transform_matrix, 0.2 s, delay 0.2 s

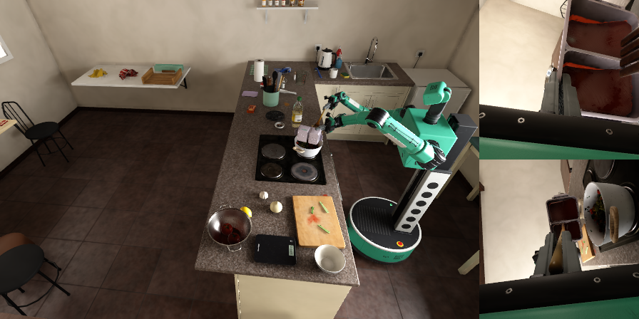R 672 -277 260, 55 82 -13, -2 -14 -99, 8. L 720 42 263, 82 55 -12, -3 -17 -98, 3. Base. Camera 834 1632 1305, 21 -73 -65, -97 -25 -3
right matrix: 0.832 -0.023 0.554 0.672 -0.552 -0.140 0.822 -0.277 0.058 -0.990 -0.129 0.260; gripper: 0.008
left matrix: 0.567 -0.033 0.823 0.720 -0.814 -0.171 0.555 0.042 0.122 -0.985 -0.124 0.263; gripper: 0.003
base: 0.000 0.000 0.000

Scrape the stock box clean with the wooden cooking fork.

right matrix: 0.848 0.002 0.530 0.730 -0.529 -0.041 0.847 -0.265 0.024 -0.999 -0.034 0.256; gripper: 0.000
left matrix: 0.566 -0.026 0.824 0.720 -0.815 -0.169 0.555 0.042 0.125 -0.985 -0.117 0.264; gripper: 0.000
